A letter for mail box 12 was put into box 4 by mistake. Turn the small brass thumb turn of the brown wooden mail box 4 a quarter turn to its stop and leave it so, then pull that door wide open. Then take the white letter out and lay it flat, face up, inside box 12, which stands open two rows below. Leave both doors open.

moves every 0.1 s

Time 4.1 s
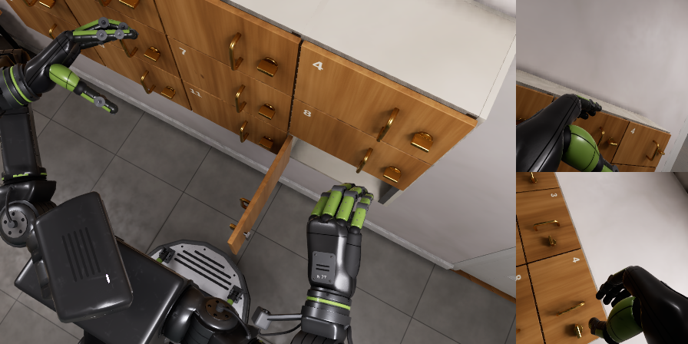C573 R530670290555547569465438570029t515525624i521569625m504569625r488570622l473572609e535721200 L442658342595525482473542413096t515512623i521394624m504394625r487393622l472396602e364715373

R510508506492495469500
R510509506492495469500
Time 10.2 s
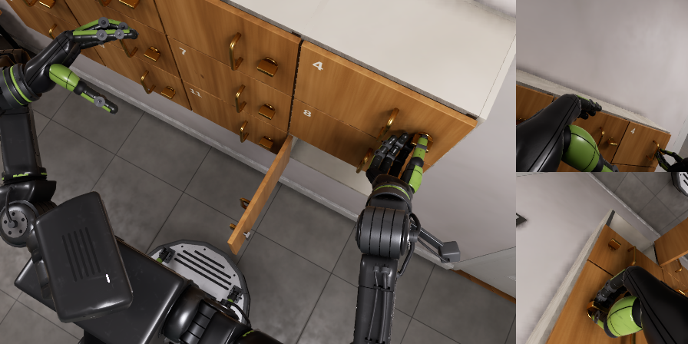C573 R564686321549500587493600504004t515537624i522555625m505556626r487550622l472552609e532696215 L442658342595525482473542413096t515512623i521394624m504394625r487393622l472396602e364715373

R499502500514500526500
R499502500515500527500
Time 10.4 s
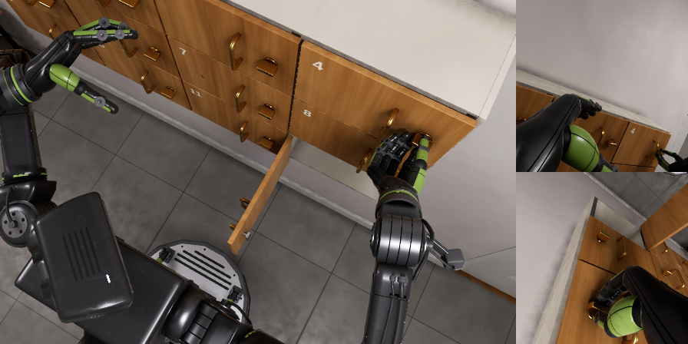C573 R564686321549500587470594517004t514537624i522555625m505557626r487550622l472552609e534699215 L442658342595525482473542413096t515512623i521394624m504394625r487393622l472396602e364715373

R499502500515500528500t507534483m500488494
R499502500515499528500
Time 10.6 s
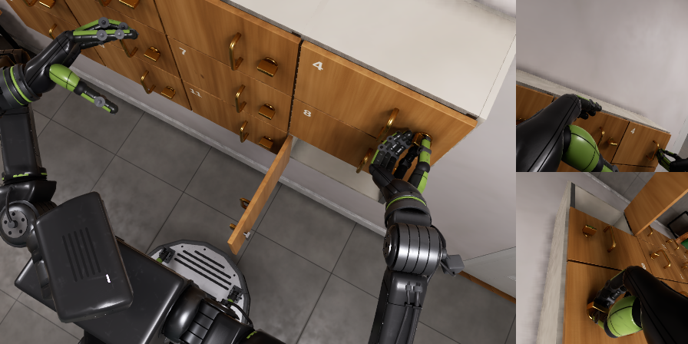C573 R564686321549501587451583527004t514536624i522555625m504556626r487550622l472552609e536703214 L442658342595525482473542413096t515512623i521394624m504394625r487393622l472396602e364715373

R499502500515499527500
R499502500515500527500
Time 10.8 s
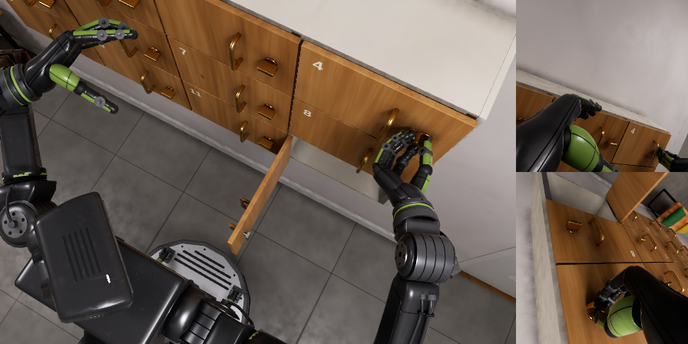C573 R564686321549500587440573533004t514536624i522555625m503556626r487550622l472552609e538707213 L442658342595525482473542413096t515512623i521394624m504394625r487393622l472396602e364715373

R499503500514500526500
R499503500514500525500
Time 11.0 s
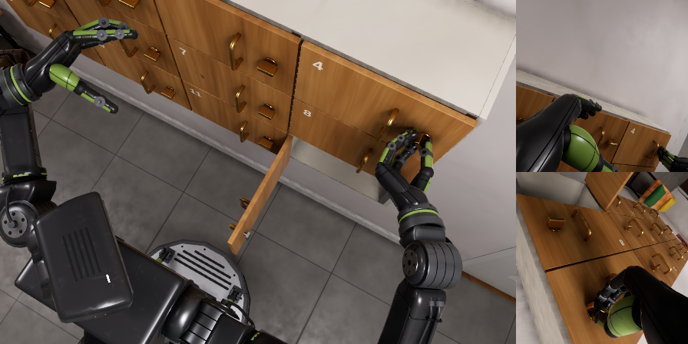C573 R564686321549500587425552542004t514536624i522555625m503556626r487550622l472552609e539712213 L442658342595525482473542413096t515512623i521394624m504394625r487393622l472396602e364715373

R500503500514500524500
R500503500513500524500
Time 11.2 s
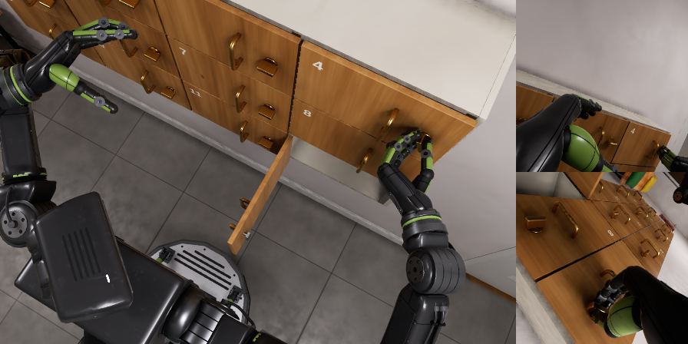C573 R564686321549500587418533546004t514537624i522555625m503557626r487550622l472552609e541717212 L442658342595525482473542413096t515512623i521394624m504394625r487393622l472396602e364715373

R499503500513499524500
R499503500513499524500
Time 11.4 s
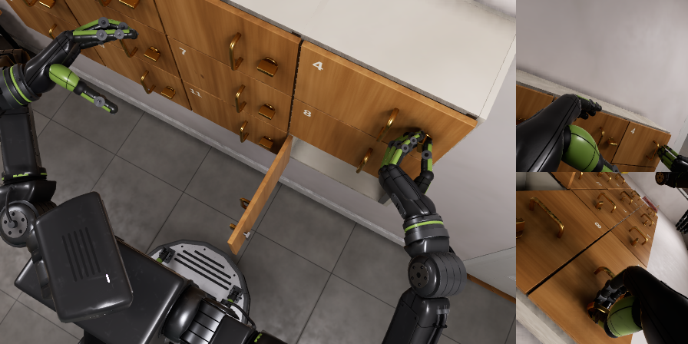C573 R564686321549500587413514548004t513537624i522555625m503557626r487550622l472552609e542722211 L442658342595525482473542413096t515512623i521394624m504394625r487393622l472396602e364715373

R499503500513500524500t509534483m501487494
R499503500512500523500
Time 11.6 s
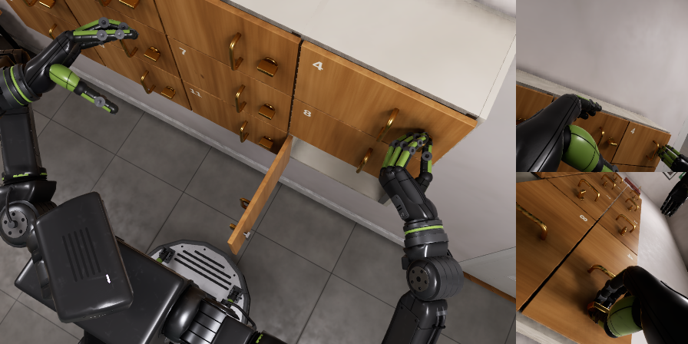C573 R564686321549500587413494549004t514537624i522555625m503556626r487550622l472552609e542727211 L442658342595525482473542413096t515512623i521394624m504394625r487393622l472396602e364715373

R499504500508500514500
hold
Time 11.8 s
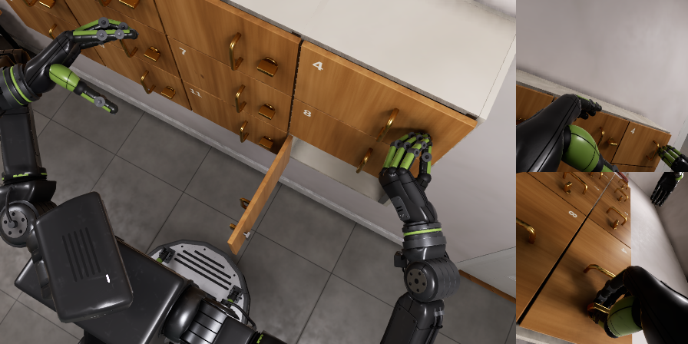C573 R564686321549500587414485548004t513537624i522554625m503557626r487550622l472552609e543730210 L442658342595525482473542413096t515512623i521394624m504394625r487393622l472396602e364715373

hold
R491503491499503500500
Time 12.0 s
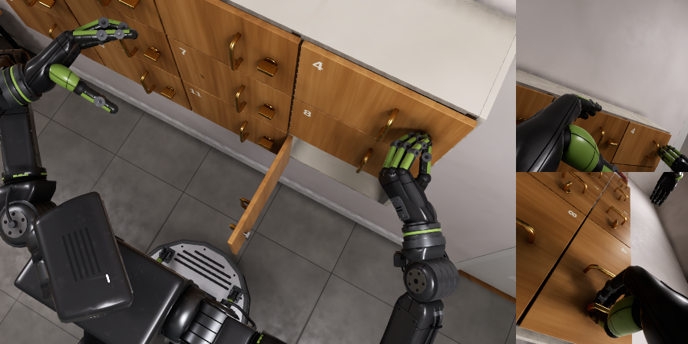C573 R564686320550500587414485549004t513537624i522554625m503557626r487550622l472552609e543730210 L442658342595525482473542413096t515512623i521394624m504394625r487393622l472396602e364715373

R483503481498507498500
R478503478498509498500
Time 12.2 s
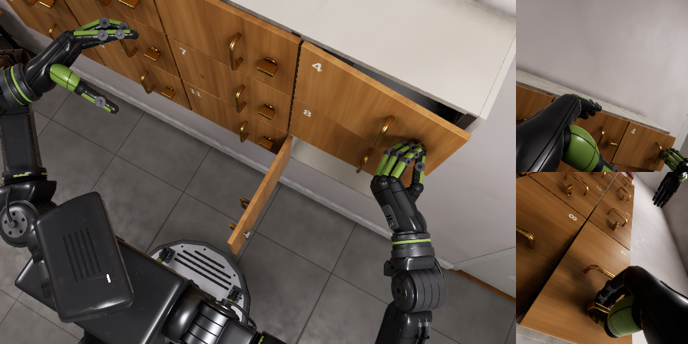C573 R560686315555499584417487554004t513537624i522554625m503557626r487550622l472552609e543736210 L442658342595525482473542414096t515512623i521394624m504394625r487393622l472396602e365715373

R477503479499509500500
R475503481499509501500
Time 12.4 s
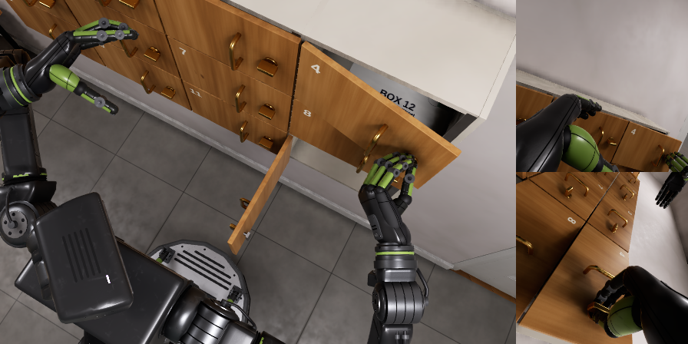C573 R556686310561500580421488560004t513537624i522554625m503557626r487550622l472552609e543742210 L442658342595525482473542414096t515512623i521394624m504394625r487393622l472396602e365715373

R475503482499509501500t511534483i498481491m502486493
R474503483500509500500
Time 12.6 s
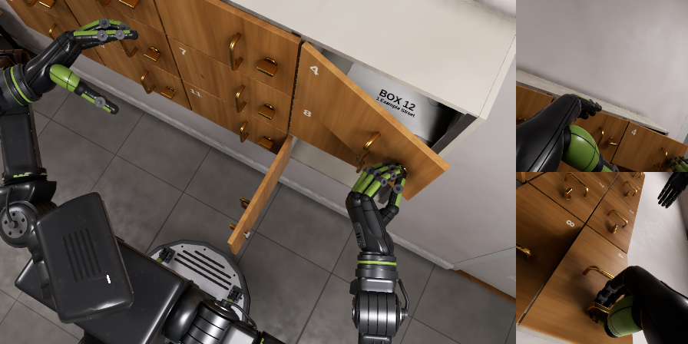C573 R552686307565500576424488564004t513537624i521555625m503557626r487550622l472552609e543745210 L443658342595525482473542414096t515512623i521394624m504394625r487393622l472396602e365715373

R473503485500509500500
R472503486499509501500
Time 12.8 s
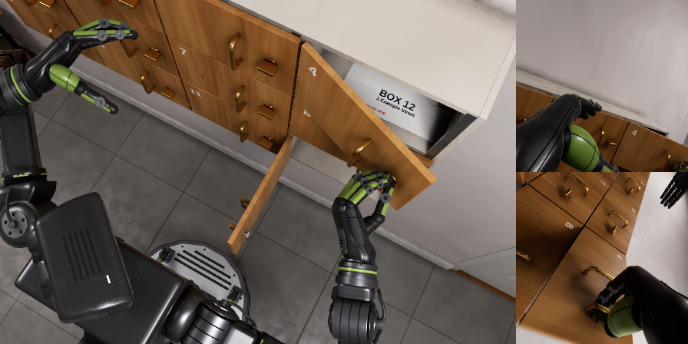C573 R546686302571500570431488571004t513537624i519555625m503557626r487550622l472552609e543746210 L442658342595525482473542414096t515512623i521394624m504394625r487393622l472396602e364715373

R472502488499508501500
R481502493500505500500
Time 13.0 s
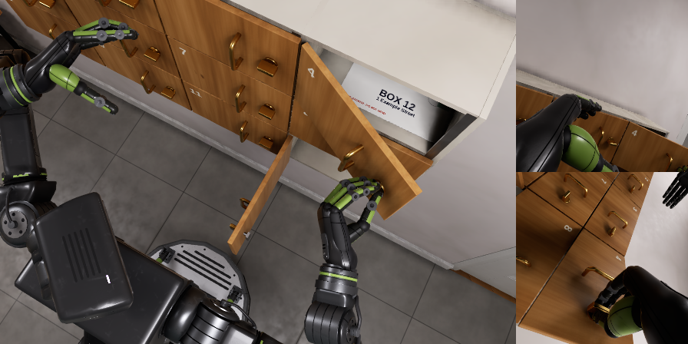C573 R541686299576500565435488575004t513537624i519555625m503557626r487550622l472552609e543745210 L442658342595525482473542414096t515512623i521394624m504394625r487393622l472396602e364715373

hold
Rt512533483i501481491m502485491
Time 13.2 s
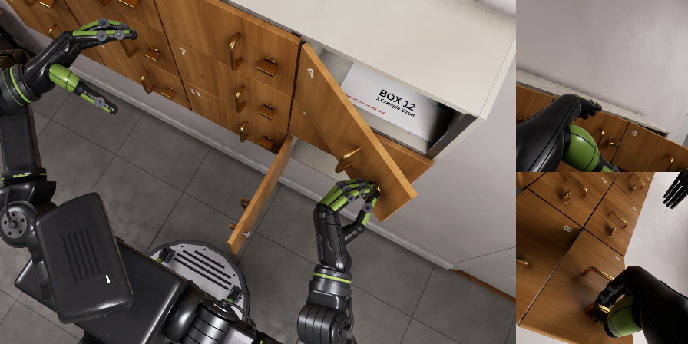C573 R541686299576500565436488576004t513537624i519555625m503557626r487550622l472552609e543744210 L442658342595525482473542413096t515512623i521394624m504394625r487393622l472396602e364715373

hold
Rt509525490i500486494m502488494
Rt503509497i499495498m501496498
Rt499499500i498501500m500501500r500501500l500501500
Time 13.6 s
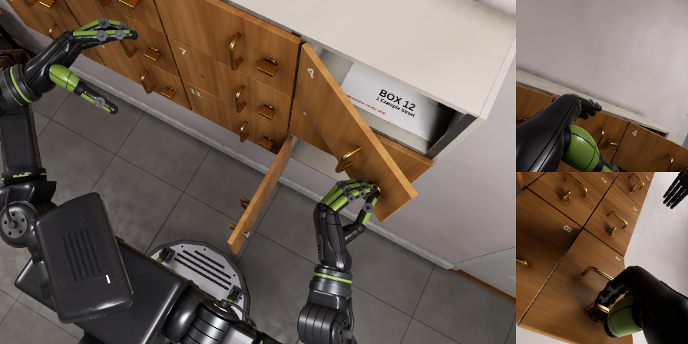C573 R541686299576500565436488576005t513537624i519555625m504558626r487550622l472552609e543744210 L442658342595525482473542413096t515512623i521394624m504394625r487393622l472396602e364715373

R498503501t500497500i499503500m499503500r500504500l500504500
Rt500496500i499505500m499505500r500506500l500505500
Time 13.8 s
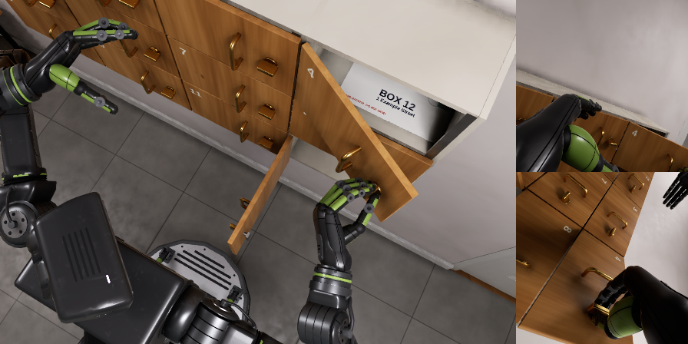C573 R540686299576500565435488575009t512534624i519557625m503559626r488552622l472553609e543744210 L442658342595525482473542413096t515512623i521394624m504394625r487393622l472396602e364715373

Rt502490500i501512500m500511500r500513500l500516500
Rt503490500i502509500m501508499r500510500
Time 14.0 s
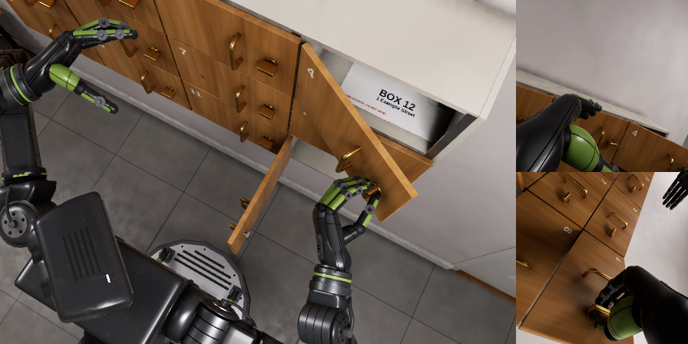C573 R540686299576500565435488575013t512532624i518559625m503562626r487555622l472556609e543745210 L442658342595525482473542413096t515512623i521394624m504394625r487393622l472396602e364715373

Rt503494500r500508499
R499500500t501500500m501500499r500506500l501504500
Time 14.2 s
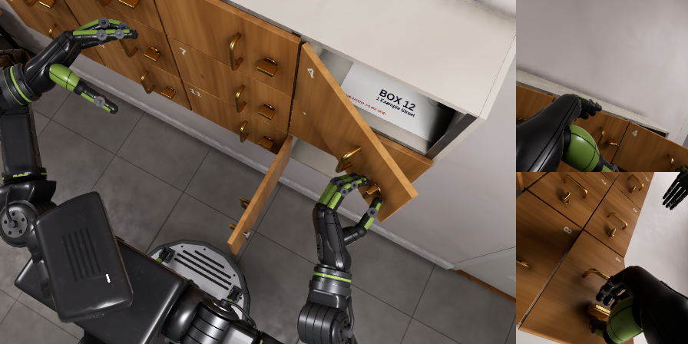C573 R540686300576500565435488575028t515524624i520567625m503568625r487564622l472568609e543745210 L442658342595525482473542413096t515512623i521394624m504394625r487393622l472396602e364715373

hold
Ri501500500l500501500
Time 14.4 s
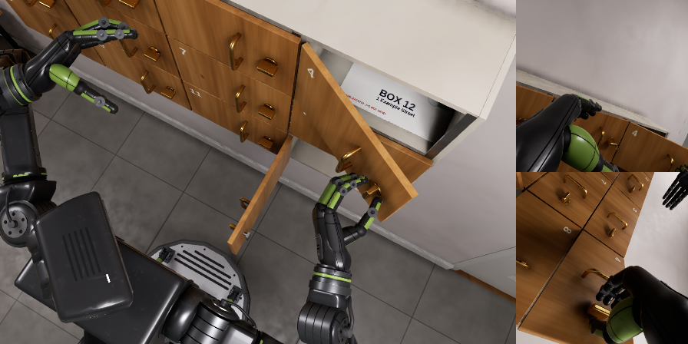C573 R540686300576500565435488575027t515525624i520567625m504568625r487567622l473569609e543744210 L442658342595525482473542413096t515512623i521394624m504394625r487393622l472396602e364715373

hold
R497501498
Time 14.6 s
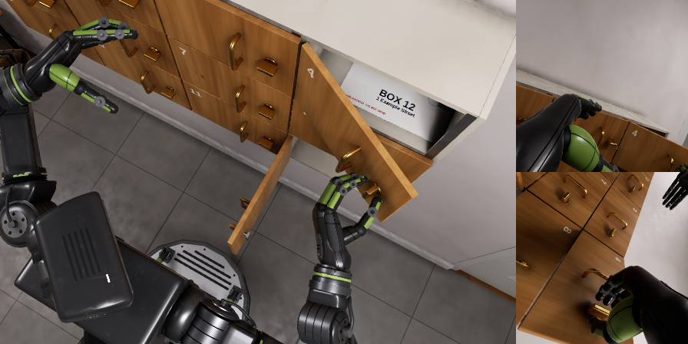C573 R540686300576500565435488575026t515526624i521567625m504567625r487568622l472570609e543744210 L442658342595525482473542413096t515512623i521394624m504394625r487393622l472396602e364715373

R489501491499497500500
R482500483499494501500
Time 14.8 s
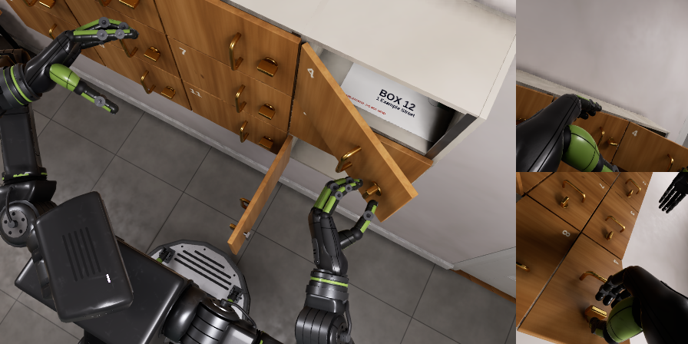C573 R538686298575500567434488574026t515526624i521567625m504567625r487568622l472570609e543745210 L442658342595525482473542413096t515512623i521394624m504394625r487393622l472396602e364715373

R489498477501489505500
R502496472503483511500
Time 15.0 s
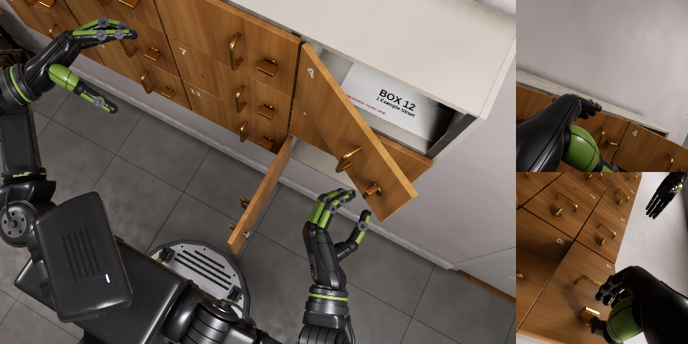C573 R535686293570502572429486569026t515526624i521567625m504567625r487568622l472570609e543748211 L442658342595525482473542413096t515512623i521394624m504394625r487393622l472396602e364715373

R515495468505478516500
R524495467506475519500
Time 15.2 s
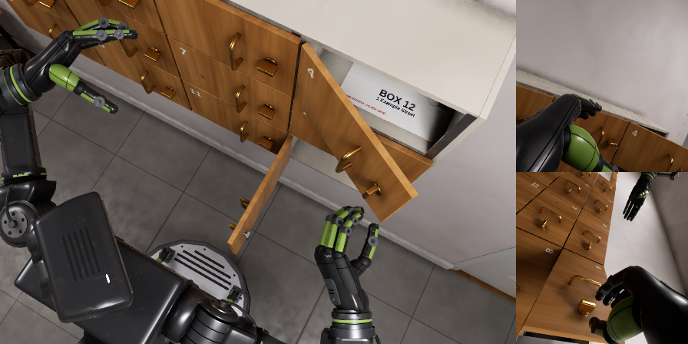C573 R538684285552508585420472552026t515526624i521567625m504567625r487568622l472570609e543755214 L442658342595525482473542413096t515512623i521394624m504394625r487393622l472396602e364715373

R528494471506474521500
R530493479504475523500e500502502
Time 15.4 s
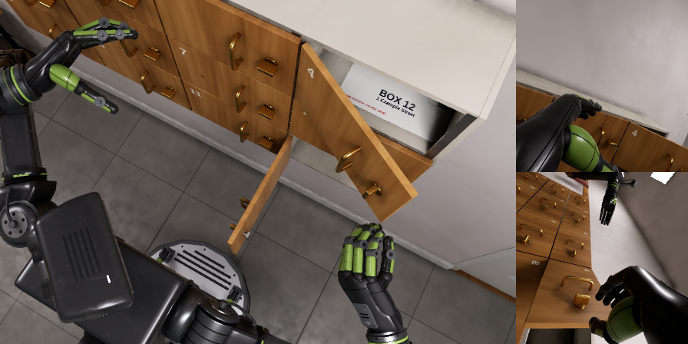C573 R544683280533511594417456534026t515526624i521567625m504567625r487568622l472570609e543758216 L442658342595525482473542413096t515512623i521394624m504394625r487393622l472396602e364715373

R533491494500477524500
R533491507496480524500
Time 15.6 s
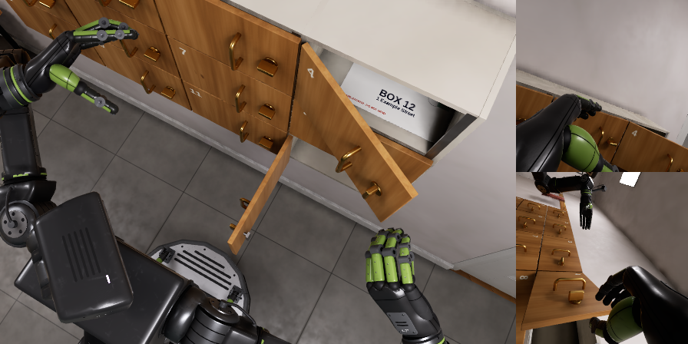C573 R551681279514516598421442521026t515526624i521567625m504567625r487568622l472570609e543756215 L442658342595525482473542414096t515512623i521394624m504394625r487393622l472396602e364715373

R526494510496486518500
R516496508497492512500
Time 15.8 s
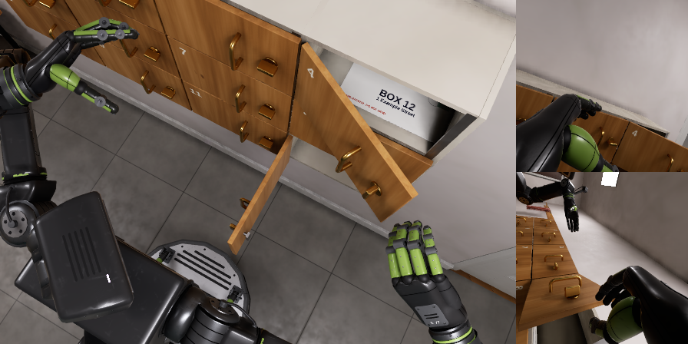C573 R555680281504519598426434516026t515526624i521567625m504567625r487568622l472570609e544750214 L443658342595525482473542413096t515512623i521394624m504394625r487393622l472396602e364715373

R511497507498495508500
R510497507498495507500
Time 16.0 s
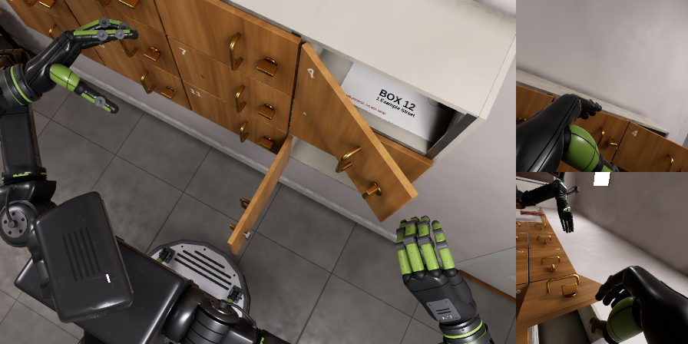C573 R557679283499521598430430514026t515526624i521567625m504567625r487568622l472570609e544747213 L442658342595525482473542413096t515512623i521394624m504394625r487393622l472396602e364715373

R510498507497495508500
R509498508497495508500
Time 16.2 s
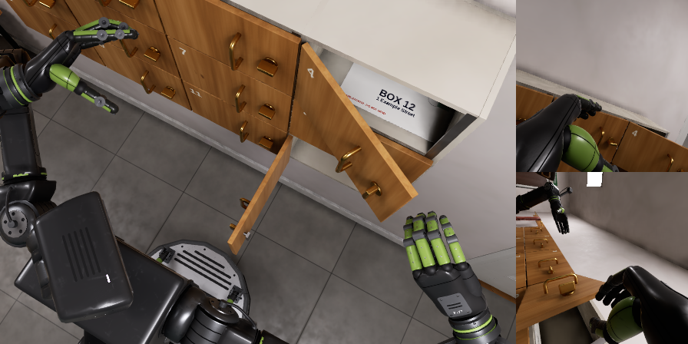C573 R560679284492524597435425513026t515526624i521567625m504567625r487568622l472570609e544743211 L442658342595525482473542413096t515512623i521394624m504394625r487393622l472396602e364715373

R509498507498495507500e500482499 Le501500500
R508499504499496506500e502490503 Le502500500
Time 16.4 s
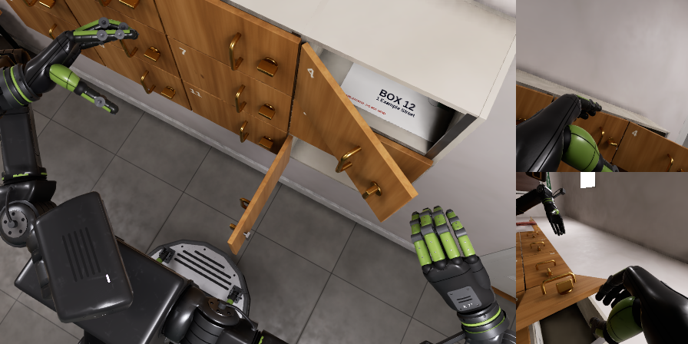C573 R562678286487524596438422511026t515526624i521567625m504567625r487568622l472570609e544739211 L442658342595525482473542413096t515512623i521394624m504394625r487393622l472396602e364715373

R505499503499497504500e503496506 L499501500e501501500
R503500505498498503500e503497507 Le499500500
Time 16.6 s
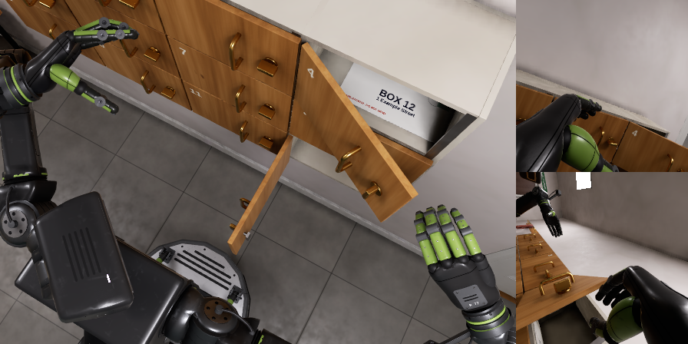C573 R563678286485525596440421511026t515526624i521567625m504567625r487568622l472570609e544738212 L443658342595525482473542413096t515512623i521394624m504394625r487393622l472396602e365715373

R501498504498498503500e504500510
R501498504499498503500e506503514
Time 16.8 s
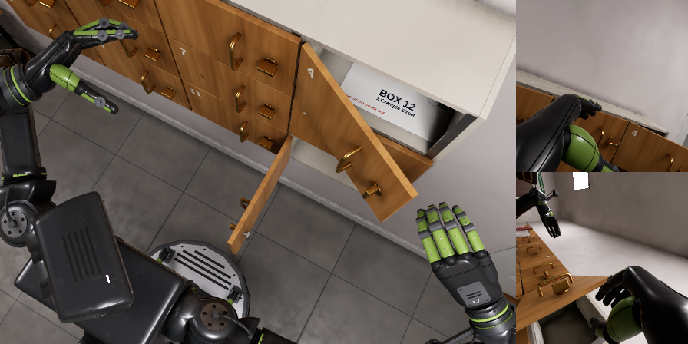C573 R563677287482526595442419511026t515526624i521567625m504567625r487568622l472570609e545737214 L442658342595525482473542413096t515512623i521394624m504394625r487393622l472396602e364715373

R502500504499498503500e506505516 Le499501500
R502499504498498503500
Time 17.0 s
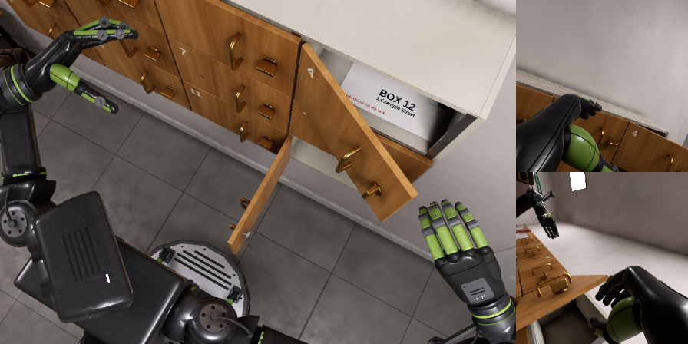C573 R564677288480526595444418511026t515526624i521567625m504567625r487568622l472570609e546739217 L443659342595525482473542413096t515512623i521394624m504394625r487393622l472396602e364715373

R501499504498497503500
R501498503499497504500
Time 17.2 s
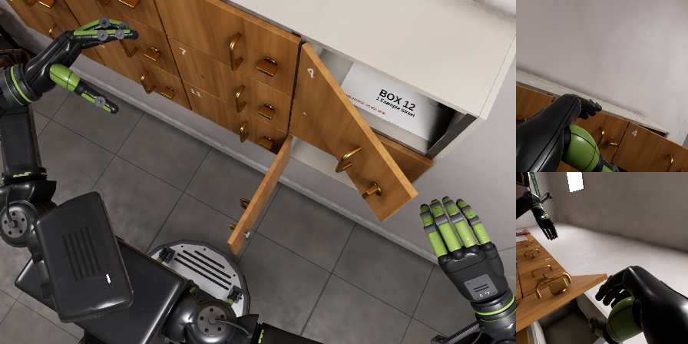C573 R564677289477527594445417510026t515526624i521567625m504567625r487568622l472570609e548739221 L442658342595525482473542413096t515512623i521394624m504394625r487393622l472396602e364715373

R501500503499498504500
R502500504499498503500
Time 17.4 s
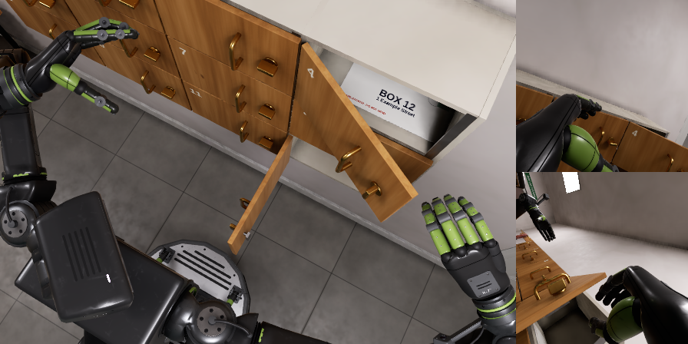C573 R564677289476527593447416510026t515526624i521567625m504567625r487568622l472570609e548739223 L443658342595525482473542413096t515512623i521394624m504394625r487393622l472396602e364715373

R502499503499498503500e504500514
R502499503499498503500
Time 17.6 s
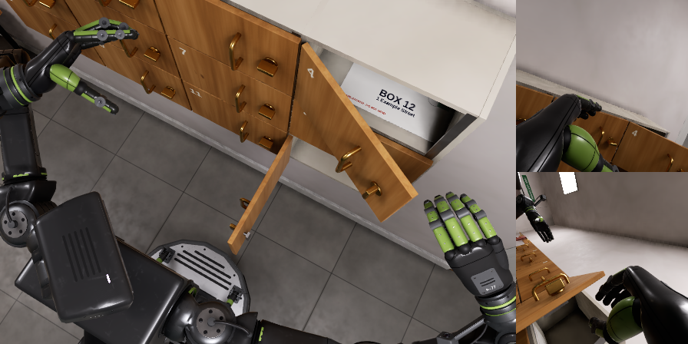C573 R565676290473527592450414510026t515526624i521567625m504567625r487568622l472570609e549739226 L442658342595525482473542413096t515512623i521394624m504394625r487393622l472396602e364715373

R498499506498497504500
R485496514494495509500e503503516
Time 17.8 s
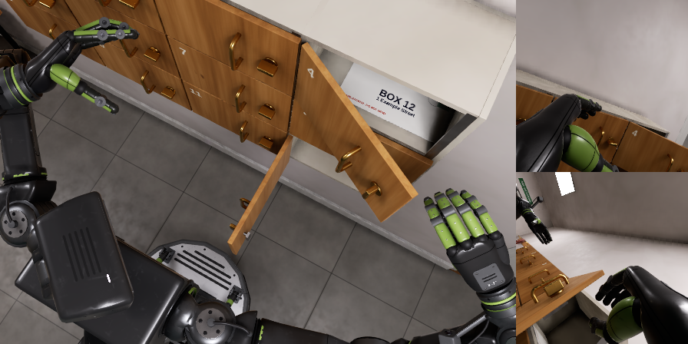C573 R564676292469528591453413511026t515526624i521567625m504567625r487568622l472570609e549739228 L443658342595525482473542413096t515512623i521394624m504394625r487393622l472396602e364715373

R472494521490493513500e502509518
R460495522489494514500e502513515
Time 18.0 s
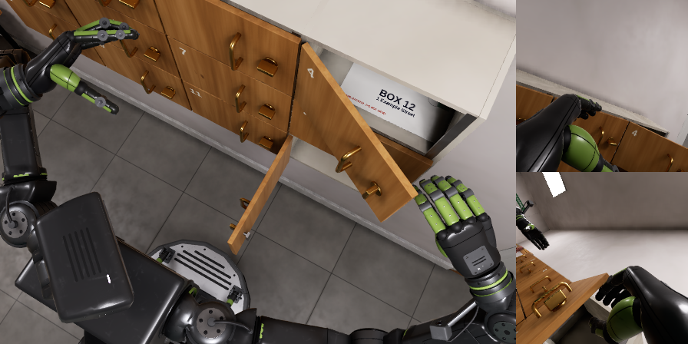C573 R557675297461532587462409516026t515526624i521567625m504567625r487568622l472570609e550741232 L443658342595525482473542413096t515512623i521394624m504394625r487393622l472396602e364715373

R453495517490496513500e500517509
R450497506492500512500e497517490
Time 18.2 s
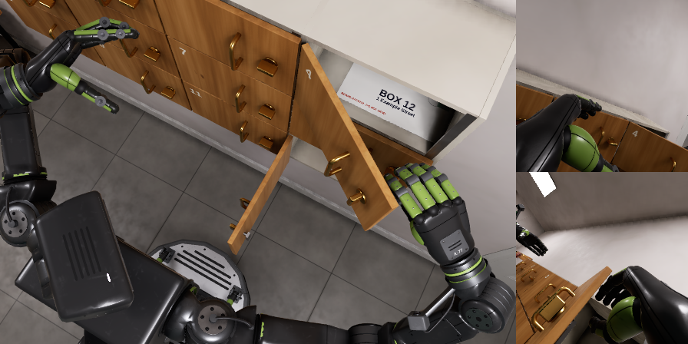C573 R547674300457534583470407522026t515526624i521567625m504567625r487568622l472570609e550744234 L443658343595525482473542413096t515512623i521394624m504394625r487393622l472396602e364715373

R448497495494504512500e494513473
R446499490495507510500e493513473
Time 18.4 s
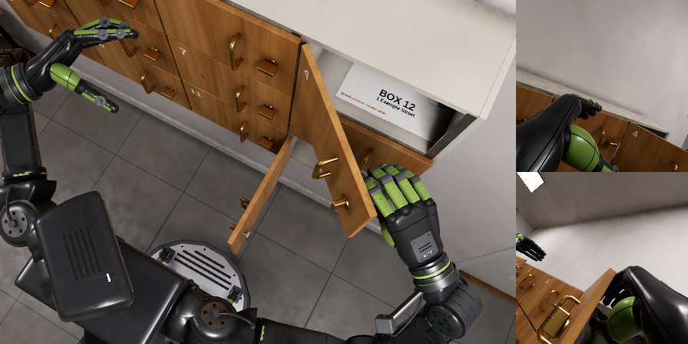C573 R536673299458534584479406528026t515526624i521567625m504567625r487568622l472570609e549747228 L443658342595525482473542413096t515512623i521394624m504394625r487393622l472396602e364715373

R444500489496510507500e493510477
R443501493498512504500e493503477
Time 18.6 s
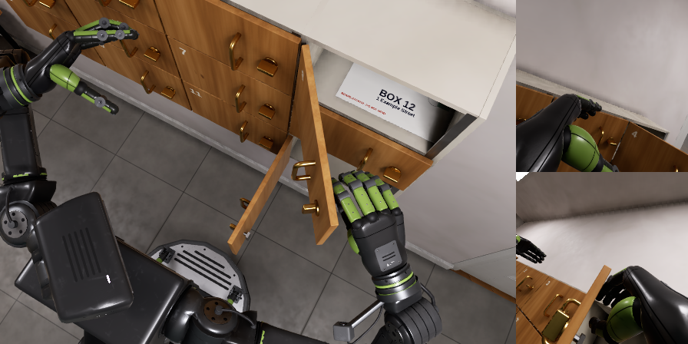C573 R527673297462535586485406531026t515526624i521567625m504567625r487568622l472570609e547750223 L442658342595525482473542414096t515512623i521394624m504394625r487393622l472396602e364715373

R445500496500513502500
R450501500500513501500
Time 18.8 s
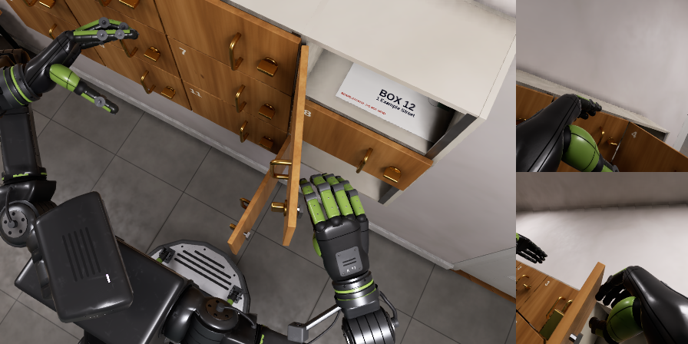C573 R516673297470534589489406532026t515526624i521567625m504567625r487568622l472570609e546749219 L442658342595525482473542413096t515512623i521394624m504394625r487393622l472396602e364715373

R456501503500512500500
R462501506500510500500
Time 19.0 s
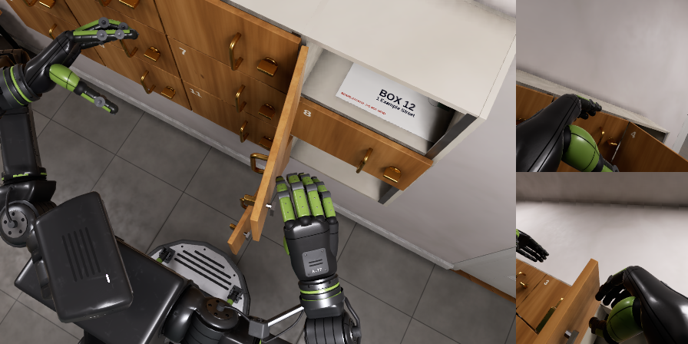C573 R504673298481534592493406534026t515526624i521567625m504567625r487568622l472570609e545744214 L442658342595525482473542413096t515512623i521394624m504394625r487393622l472396602e364715373

R470502508499510500500
R484504510496510500500
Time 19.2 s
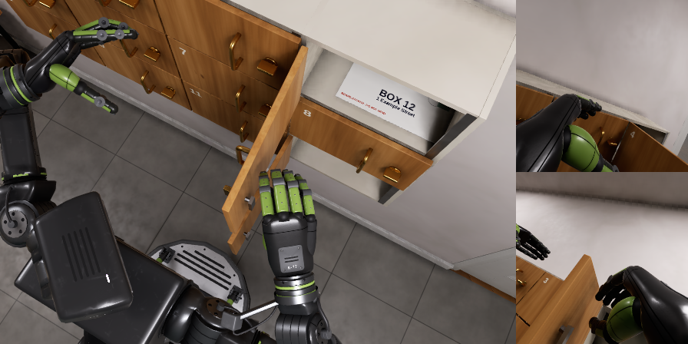C573 R500674299486535593495406535026t515526624i521567625m504567625r487568622l472570609e543737210 L442658342595525482473542413096t515512623i521394624m504394625r487393622l472396602e364715373

R500507513492511500500
R520511518487512501500
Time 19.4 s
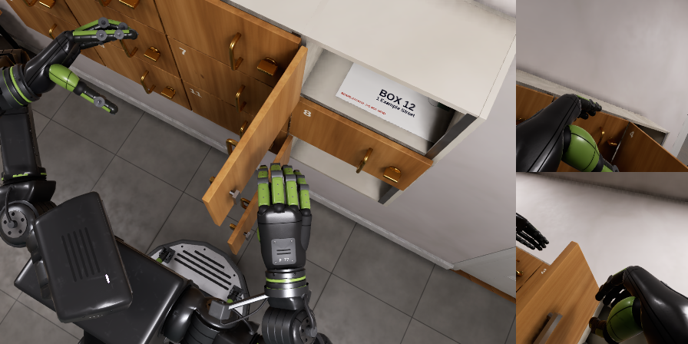C573 R501676303496542590499409542026t515526624i521567625m504567625r487568622l472570609e541731206 L442658342595525482473542413096t515512623i521394624m504394625r487393622l472396602e364715373

R536515521483513501500
R542518523481514501500
